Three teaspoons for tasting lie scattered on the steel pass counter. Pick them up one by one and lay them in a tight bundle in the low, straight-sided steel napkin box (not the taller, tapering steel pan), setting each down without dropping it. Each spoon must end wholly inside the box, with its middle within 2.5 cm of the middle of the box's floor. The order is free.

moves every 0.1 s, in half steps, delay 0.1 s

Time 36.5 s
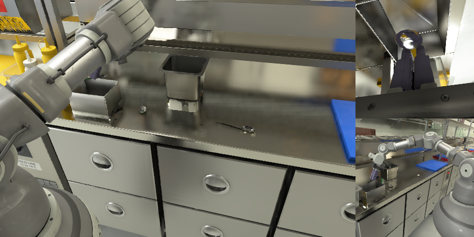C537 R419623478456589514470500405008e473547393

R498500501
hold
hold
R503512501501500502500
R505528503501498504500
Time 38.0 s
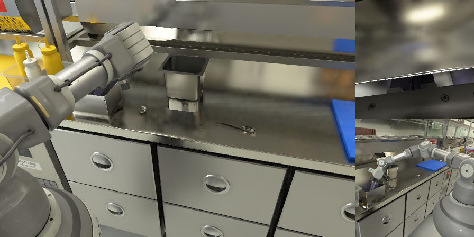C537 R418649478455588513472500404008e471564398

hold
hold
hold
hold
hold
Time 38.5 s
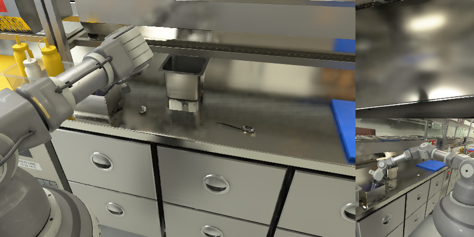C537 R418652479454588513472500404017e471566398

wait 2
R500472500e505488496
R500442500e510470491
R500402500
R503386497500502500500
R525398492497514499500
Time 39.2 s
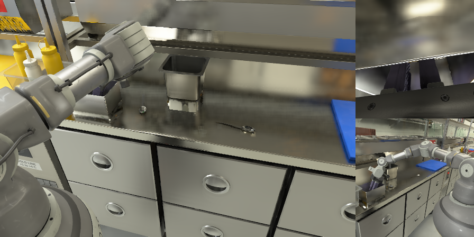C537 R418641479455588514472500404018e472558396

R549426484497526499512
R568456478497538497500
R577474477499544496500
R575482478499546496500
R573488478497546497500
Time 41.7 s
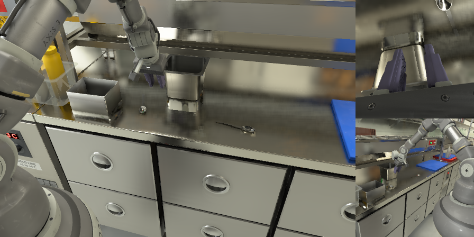C537 R482625461512593535406499534030e463513379

R550516486498548501500
R552516485500546500500
R551516483500546500500
R551516483499546498500
R551516481497548499500
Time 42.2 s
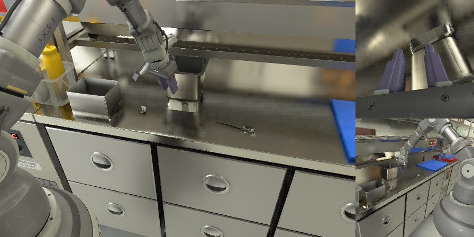C537 R493628458523593528424499565030e458515384

R553516483497548499500
R555516480500548500500
R553516481500546500500e504526518
R554516478500546500500e507528515
R554514478499546498500e507530517
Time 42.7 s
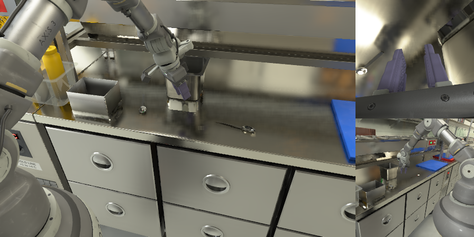C537 R505632454531593517453500588030e457520389

R556514478499546498500e507532517
R556512478499546498500e509532516
R558514477500546500500e514536517
R560514476500548500500e517538513
R561514474500548500500
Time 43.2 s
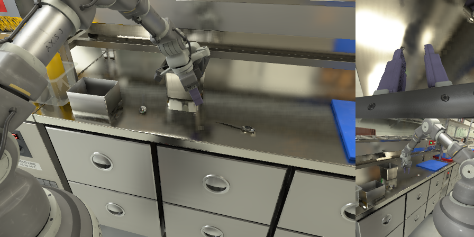C537 R517635449535593505486500599030e459527392

R565516473499548498500
R567516472499546498500
R569516471499544498500
R565514473499540498500
R560514472499536498500
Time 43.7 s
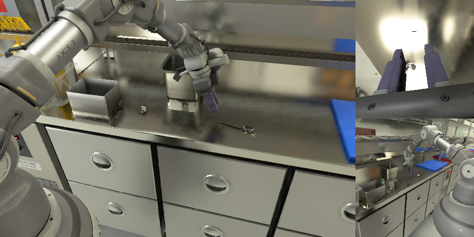C537 R533639443534593491525500597030e467540394

R550514480499528498500
R539512483499522498500
R524508490
hold
hold
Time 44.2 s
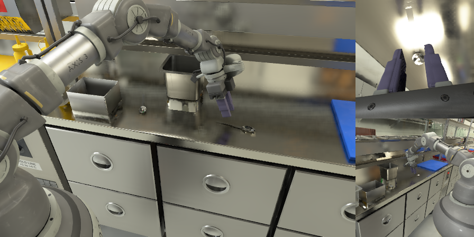C537 R542642439533593484542500591030e471547394

hold
R511516494500502500500
R520534489
R527548485500504500500
R525546488
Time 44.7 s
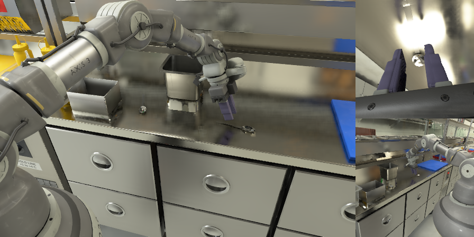C537 R544646438533593484543501590030e472550394

R518538492
R513530494
R507522496
R504512499
R500506500
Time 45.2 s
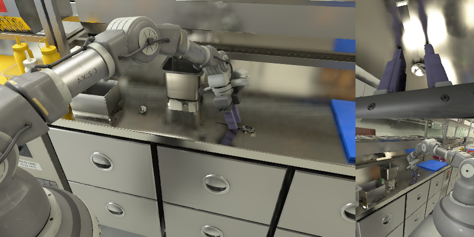C537 R548653436533593483544500590030e476558394

hold
hold
R500502500500500500470
hold
hold
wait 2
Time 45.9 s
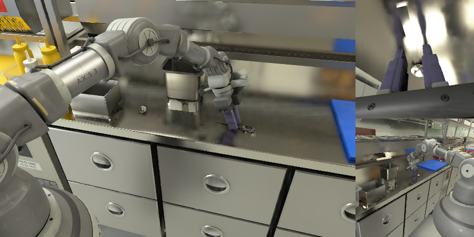C537 R548653437533593484544500590008e476558394

hold
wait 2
R486494502500494500500
R473484507500488500500
R452472515501476502500
R442464521501468502500
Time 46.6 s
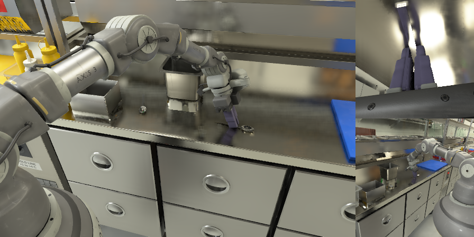C537 R545652437534593485540500592008e473553394

R432462524501460502500
R430462523501456502500
R430462523501454502500
R433462522499454503500
R435464521499454503500
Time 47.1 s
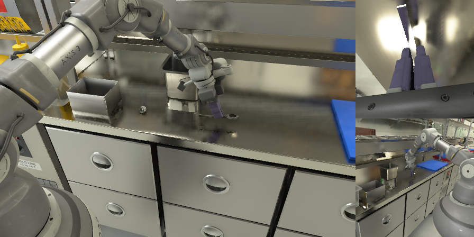C537 R532645442536593496513500599008e466539394

R437464520499454503500
R441466519501454502500
R443466518501454502500
R445468518501454502500
R445466518501454502500
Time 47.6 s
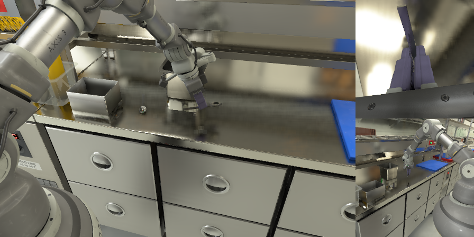C537 R517637447534594509474500597008e461524390

R446466515499454503500
R446468515499454503500
R446468515500454500500
R446468515500454500500
R447470513500454500500
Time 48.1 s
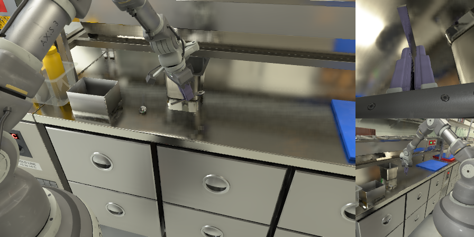C537 R505630450529594520442500582008e460516384

R447470513499454503500
R448472515501454502500
R446474515499454503500
R446478515501454502500
R444482516499454503500
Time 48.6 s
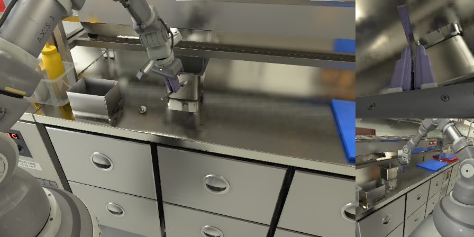C537 R494624454520594528418501557008e462511378

R444486516501454502500
R442486517500454500500
R440490517500454500500
R441494519500454500500e528510489
R441498519501454502500e533516491
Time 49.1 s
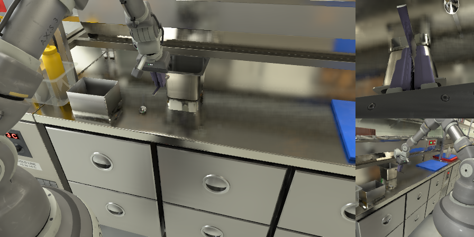C537 R481621457509594533403501524008e466511374

R443500518501454502500
R443500518501454502500
R441502519501454502500
R439504520501454502500
R439504520501454502500
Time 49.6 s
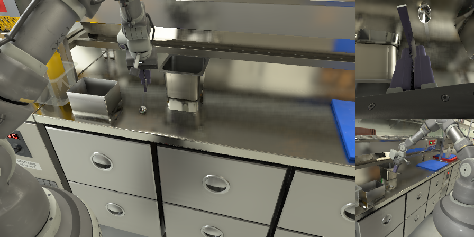C537 R468621462497594534401500489008e471515374

R439504520500454500500
R439506520500454500500
R437506520501454502500
R437506520501454502500
R435506521503454501500
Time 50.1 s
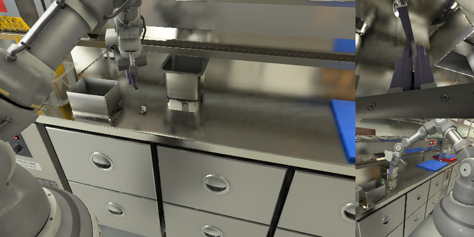C537 R456622466486594531409500459008e474521377

R435508521503454501500
R433510522501454502500
R433510522501454502500
R430508523501454502500
R426508524503454501500
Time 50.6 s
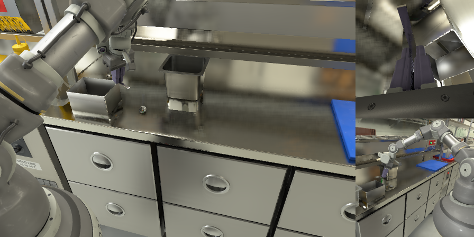C537 R442624471475594525429500429008e475530383

R422510525503454501500
R422514525501454502500
R424514525501458502500
R432512522501464502500
R443512518503472501500
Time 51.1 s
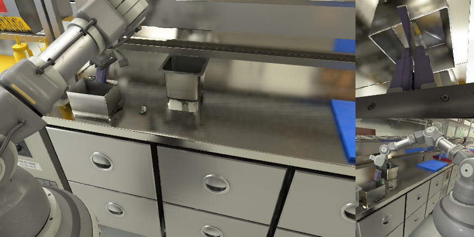C537 R424627477467593514460500408008e468543394

R458512514502480499500
R475508508
R489502504500496500500
hold
hold
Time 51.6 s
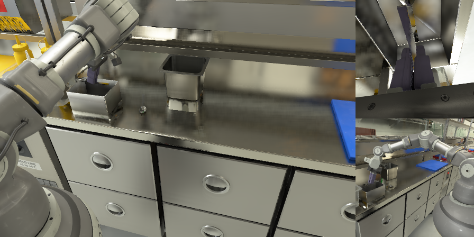C537 R417629479465593511471500404008e465546398

R499500498
R499502498
R499514498
R502530499
R502552499e503536510
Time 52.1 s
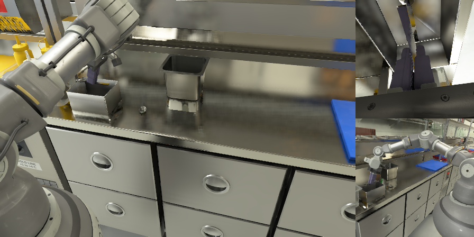C537 R417629479465593511471500404008e465546398

R502568499e503544510
R499574498e502550512
R500572500
R500560500
R500548500
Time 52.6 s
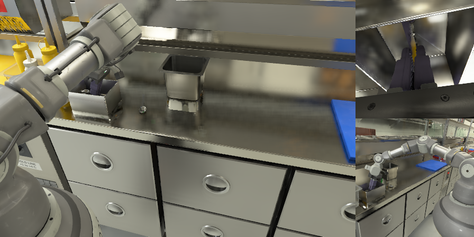C537 R417643479465593510471500404008e465555400

R499532498
R500520500500500500510
hold
R500504500
hold
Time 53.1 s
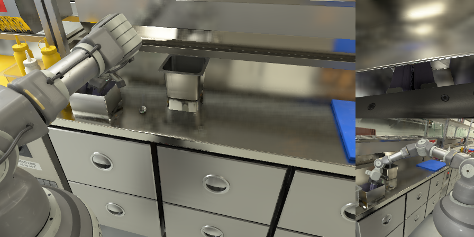C537 R417651479465593510471500404018e464560401

hold
hold
R500474500
R500446500
R500410500
R503392497500502500500
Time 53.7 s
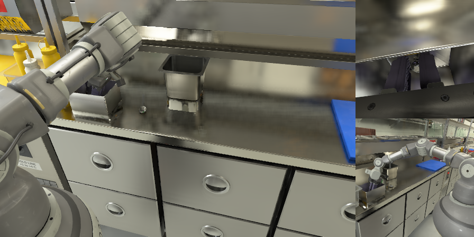C537 R417646479465593511471500404018e465555400

R522394489499512498500
R542408480499524498512
R563434473499534498500
R569452471498538501500
R569466473498542501500e533448452
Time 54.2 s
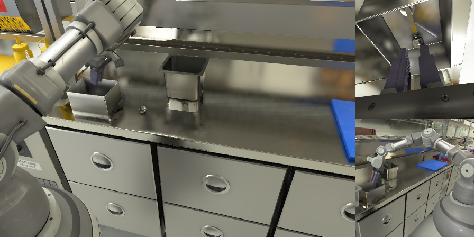C537 R423627476467593515460501408023e469541394

R566474477497542499500e526454456
R566482477499544498500
R567488478499542498500
R567494480499542498500
R566498483498542501500
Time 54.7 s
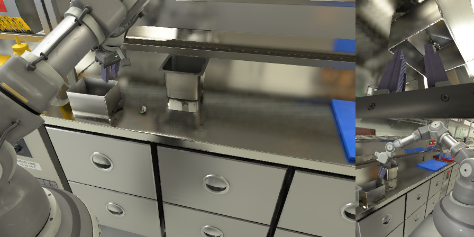C537 R438621471474594524433500426030e474530384

R565506485498544501500
R566516489500544500500
R563526492499544498500
R560536497499542498500
R552548504500542500500
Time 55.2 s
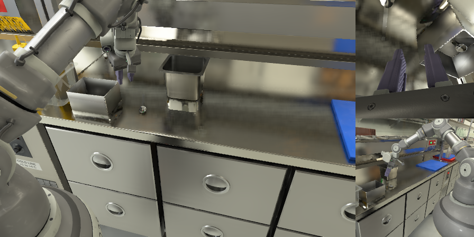C537 R454624468484594531411500455030e474524379

R547560508500542500500
R536564514502538499500
R525562517501534497500
R512554517501526497500
R505544515499520498500
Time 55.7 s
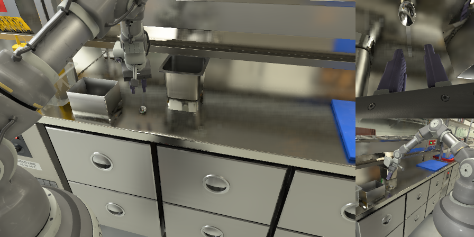C537 R462636470493594534402499480030e471527385

R501526510
hold
hold
R499500498502500499500
hold
